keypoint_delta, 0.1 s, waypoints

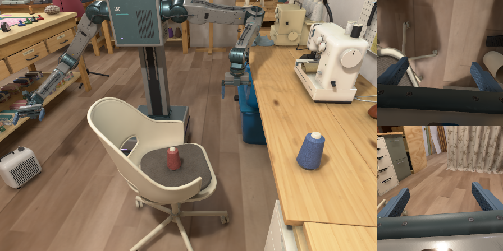R -870 658 1076, 29 7 -95, -96 -2 -29, 110. L 211 577 1103, 0 100 0, 99 0 -12, 110. Camera 1275, -2 56 83, 100 4 0

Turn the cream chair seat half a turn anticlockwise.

R500520499500500501500500501 L500520500500500501500500501
